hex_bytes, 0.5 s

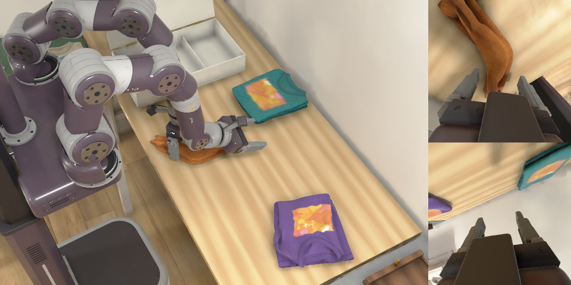R 115 1161 971, 74 51 44, -38 -23 90, 70. L -100 1263 1014, -1 100 0, -44 0 -90, 86. Base. Camera 1313, 0 78 63, 100 0 0

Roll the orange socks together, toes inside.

7407817D37804CE7DB42380A8028B280080080015B800800800
